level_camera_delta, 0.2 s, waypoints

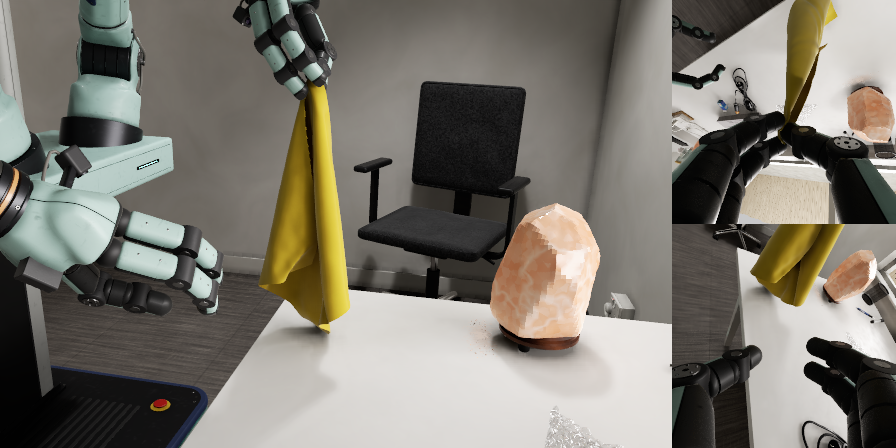R -150 247 543, 59 63 50, 80 -43 -41, 48, tips 0 -36 176, 15 34 178, -15 34 178. L -30 46 744, 32 79 -52, 60 26 76, 0, tips 0 7 178, 15 -8 179, -15 -7 179. Camera 1138, 1 30 95, 100 -2 0

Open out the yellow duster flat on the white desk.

R508506509511497502501t500499500i500500500m500500500 L500499505509523490500t500487494i500511495m500509496
